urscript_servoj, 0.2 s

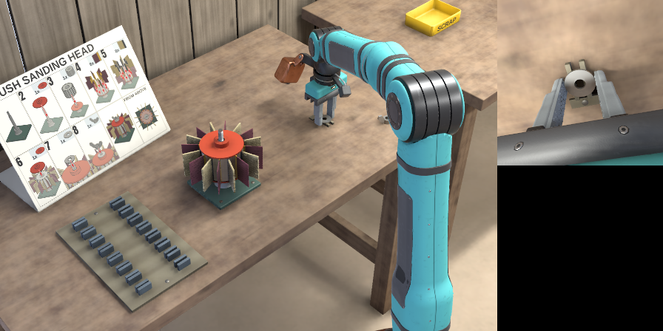R joints 22 9 105 0 66 -28, 672 -247 817, 0 0 -100, -9 100 0, 35. Camera -522 830 2025, 62 -43 -65, -59 -81 -3
servoj([0.3845, 0.1533, 1.8274, 0.0036, 1.1600, -0.4802])
rq_move(173)

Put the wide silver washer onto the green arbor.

servoj([0.3840, 0.1521, 1.8240, 0.0038, 1.1651, -0.4798])
rq_move(182)
